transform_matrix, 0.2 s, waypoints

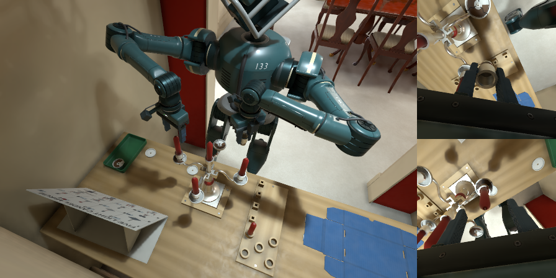R 406 -144 362, 0 0 -100, -31 -95 0, 70. L 303 83 337, 2 0 -100, -76 65 -1, 30. Base. Camera 840 176 961, -59 -26 -77, -41 91 1
right matrix: 0.951 -0.310 -0.001 0.406 -0.310 -0.951 -0.003 -0.144 0.000 0.003 -1.000 0.362; gripper: 0.070
left matrix: -0.655 -0.756 0.017 0.303 -0.756 0.655 0.000 0.083 -0.011 -0.013 -1.000 0.337; gripper: 0.030
base: 0.000 0.000 0.000

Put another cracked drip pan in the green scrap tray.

right matrix: 0.951 -0.309 0.006 0.363 -0.309 -0.951 0.001 -0.108 0.006 -0.003 -1.000 0.349
left matrix: -0.655 -0.756 0.006 0.316 -0.756 0.655 0.003 0.120 -0.007 -0.002 -1.000 0.357; gripper: 0.021
